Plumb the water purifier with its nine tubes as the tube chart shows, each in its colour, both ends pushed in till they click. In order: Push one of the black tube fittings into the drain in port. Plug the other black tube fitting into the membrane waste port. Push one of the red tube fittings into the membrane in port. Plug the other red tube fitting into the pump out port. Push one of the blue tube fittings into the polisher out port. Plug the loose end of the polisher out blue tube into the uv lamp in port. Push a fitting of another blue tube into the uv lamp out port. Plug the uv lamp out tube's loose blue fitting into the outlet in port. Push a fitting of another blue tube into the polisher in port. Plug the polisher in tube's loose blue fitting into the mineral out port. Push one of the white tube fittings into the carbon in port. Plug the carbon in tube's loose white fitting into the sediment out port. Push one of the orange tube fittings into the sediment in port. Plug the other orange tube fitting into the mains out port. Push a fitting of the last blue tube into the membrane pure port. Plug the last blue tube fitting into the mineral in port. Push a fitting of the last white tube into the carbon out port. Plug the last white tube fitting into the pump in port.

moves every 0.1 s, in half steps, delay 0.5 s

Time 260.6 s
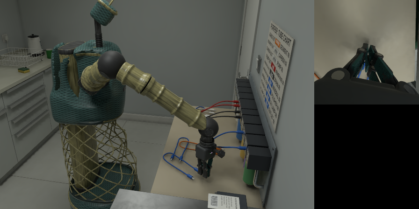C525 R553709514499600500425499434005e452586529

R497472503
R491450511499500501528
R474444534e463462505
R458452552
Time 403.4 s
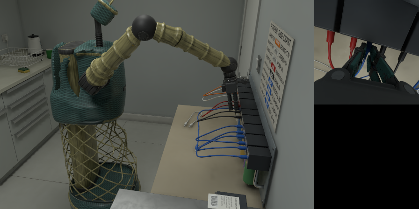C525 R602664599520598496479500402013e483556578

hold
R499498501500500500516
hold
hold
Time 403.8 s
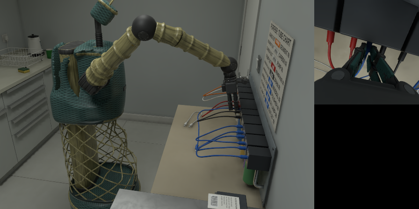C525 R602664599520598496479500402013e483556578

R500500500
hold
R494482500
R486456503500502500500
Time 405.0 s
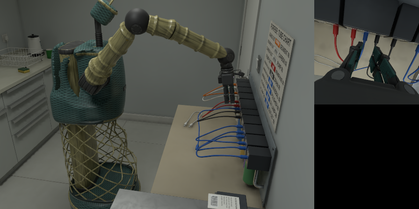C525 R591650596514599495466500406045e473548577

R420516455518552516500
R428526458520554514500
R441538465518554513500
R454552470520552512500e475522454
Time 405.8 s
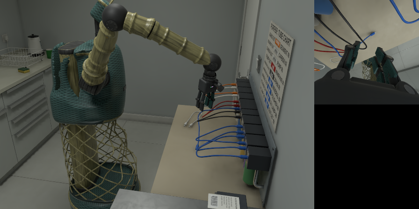C525 R557653577493599516411501455044e453544566

R497602489523550497500
R499600493520548495500
R501584501514536495500e499552453
R504564513506516497500e513540473
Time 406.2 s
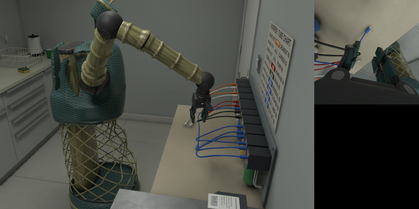C525 R550672571499593536400500498044e448553552

R505536517
R503514511
hold
hold
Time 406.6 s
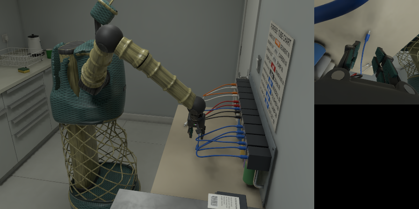C525 R550691569514588546405499530044e449562543

R501502501500500500484
R506516509497500500500
R508530517
R510534519497500500500
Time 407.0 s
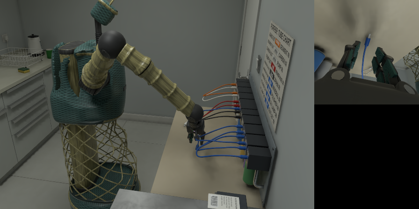C525 R550698572516587547406500533044e451567540

R508528514497500500500
R504522513
R504518513
R503518511
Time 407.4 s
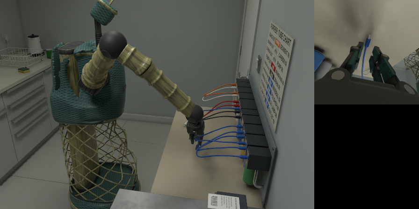C525 R552702573516587546406500533028e454568541

R504516510
R503510506
hold
R499498501
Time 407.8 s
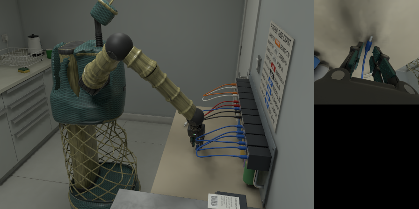C525 R553707576516588545406500533028e458570542

R499498501500500500472
hold
hold
hold
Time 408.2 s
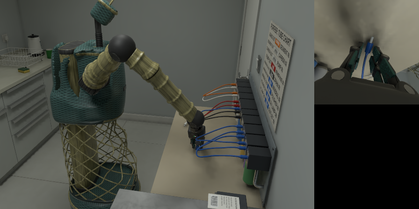C525 R554710577516588545406500533028e461572542

hold
hold
R500474500
R499446499499494501500e479472510
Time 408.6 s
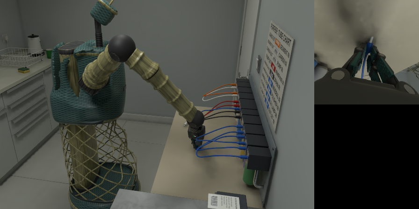C525 R553710577516588545406500533013e461572542

R496422496491474503500e481460521
R496412493486454503500
R499406490484444504500
R497404489483442503500
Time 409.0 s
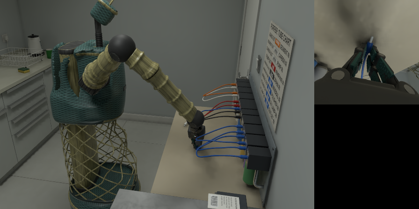C525 R553709577516588545406500533013e461572542

R496402487483442500500e488460534
R496402487482442498500e484464527
R503406486483440497500
R510412487484440496500
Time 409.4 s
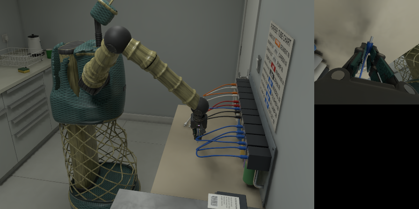C525 R553689575503592540400501505013e457561548

R523424483485442493500
R536436482485442490500e508494514
R553450479486442489500e521506507
R568462475489442489500e532514505
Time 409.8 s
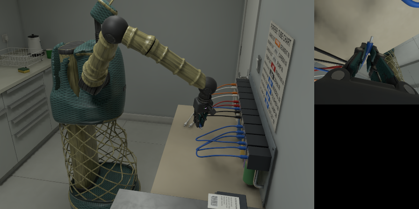C525 R552671572491596528406501467013e454555553

R581472474490442487500e541522502
R585482476492444486500e544528499
R578500480493450484500e541532493
R570518482495458486500e538536491
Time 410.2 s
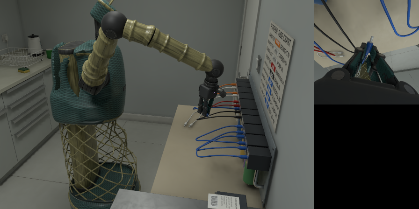C525 R560654568489599510433501426013e454551557

R552538488497476491500e538534493
R537552492e537532498
R525556497e531528498
R517550497
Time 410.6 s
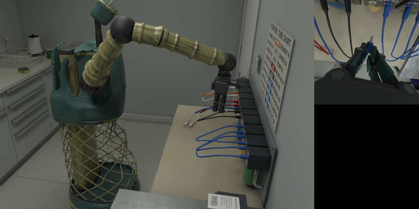C525 R576650563495600502465500406013e462555558

R507528499
hold
hold
R500498503
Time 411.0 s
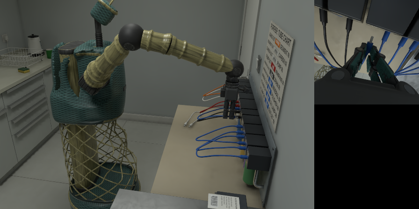C525 R587660560500600500480500402013e472564556

hold
hold
R500500503
hold
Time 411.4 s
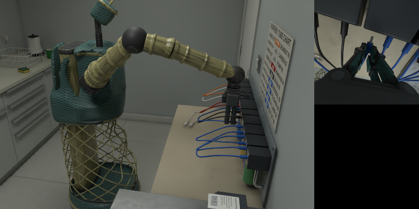C525 R588664560500600500480500402013e474566556

hold
hold
R506498497
R513498496
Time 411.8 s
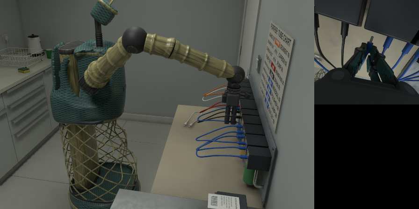C525 R588664560500600500479500402013e474566556

R514500497
R511500497
R510498499
R511498500
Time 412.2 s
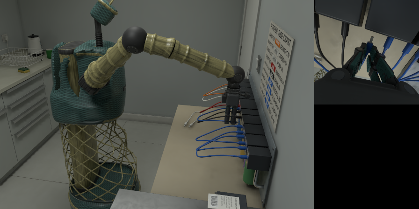C525 R588664560500600500479500402013e474566556

R520498497
R524498496
R530498493
R534500492
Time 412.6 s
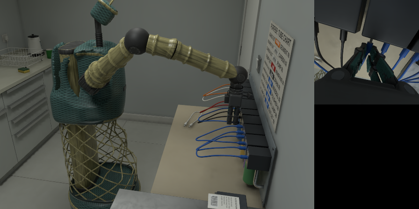C525 R591664559500600500480500402013e476567557

R533500493497500494500
R523498495
R509498497
R496498501499500493500
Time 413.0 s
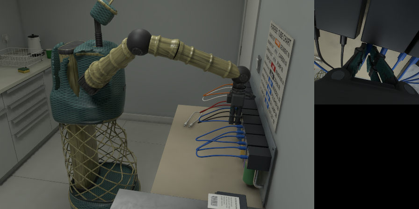C525 R593664559498600501480500402013e479569559

R493498501
R494498503
hold
R494496503
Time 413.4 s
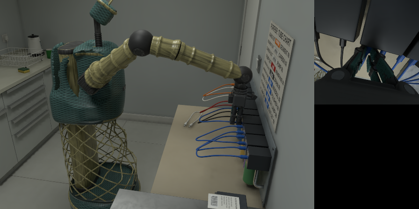C525 R594664558498600500480500402013e482570560

R499498501500500500500
hold
hold
hold
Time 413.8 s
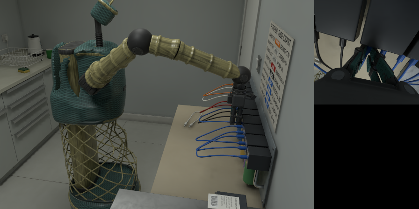C525 R594665558500600500480500402013e479568559

R499498501
hold
hold
hold
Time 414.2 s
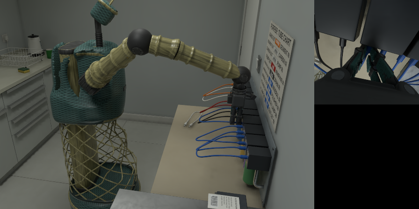C525 R594665558500600500480500402013e479568559

R499498501500500500516
hold
hold
hold
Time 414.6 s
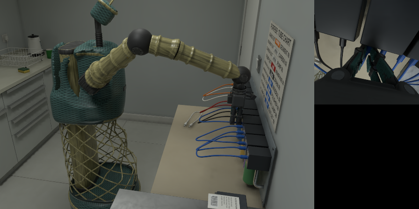C525 R594665558500600500480500402013e479568559

hold
hold
hold
R493480501
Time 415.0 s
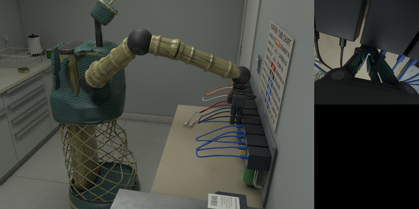C525 R594665558500600500480500402013e479568559

R484450504500500500515
R467434521500510500500
R447436543500524500500
R434454564500536500500e443438519
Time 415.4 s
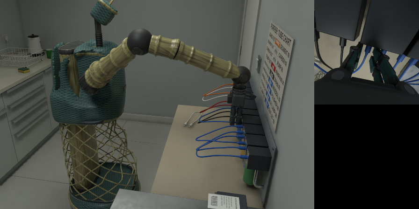C525 R594665558500600500480500402029e479568559

R430478577500544500500e446438528
R427494583500548500500e451436539
R427498583500550500500e454436545
R425496584501550501500e456438552
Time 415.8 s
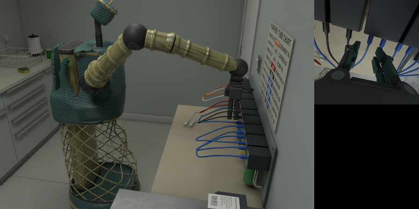C525 R589655561500600500474500403044e475563560

R423496584501550501500e457442559
R427502585501552501500
R435510588501554501500
R447524591501556501500
